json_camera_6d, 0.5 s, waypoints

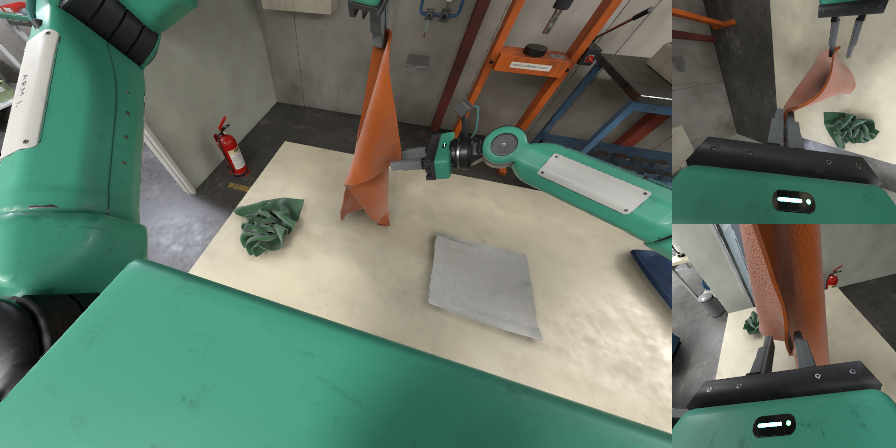R 153 -156 553, -83 -4 56, 39 -76 53, 30. L 79 -340 406, 19 15 97, -46 89 -5, 3. Base. Head 17 54. Camera 1490, 0 -58 -82
{"right": {"position": [0.153, -0.156, 0.553], "rotation": [-0.398, -0.654, -0.643, 0.391, -0.755, 0.526], "gripper": 0.030}, "left": {"position": [0.079, -0.340, 0.406], "rotation": [0.869, 0.433, -0.240, -0.456, 0.889, -0.048], "gripper": 0.003}, "base": [0.000, 0.000, 0.000], "head": [0.302, 0.951]}

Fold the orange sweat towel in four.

{"right": {"position": [0.152, -0.160, 0.554], "rotation": [-0.398, -0.654, -0.643, 0.391, -0.755, 0.526], "gripper": 0.016}, "left": {"position": [0.079, -0.341, 0.405], "rotation": [0.868, 0.434, -0.240, -0.458, 0.888, -0.048], "gripper": 0.003}, "base": [0.000, 0.000, 0.000], "head": [0.301, 0.951]}
